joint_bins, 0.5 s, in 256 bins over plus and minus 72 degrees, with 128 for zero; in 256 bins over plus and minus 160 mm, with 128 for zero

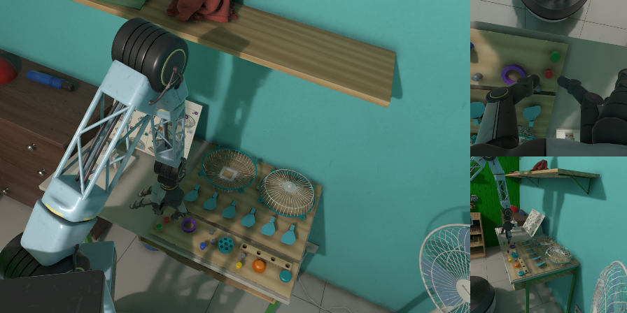R joints 45 37 8 135 -12 9 -90, 416 -267 75, 3 4 -100, 46 89 5, 33, tips 0 -29 176, 30 125 157, 0 27 178, -30 125 157. Torso joints 568. Camera -314 -244 1151, 67 -22 -71, -18 -97 14

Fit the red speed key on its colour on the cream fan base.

125 134 126 127 127 124 129 57 128 128 128 128 128 128 128 128 128 128 128 128 128
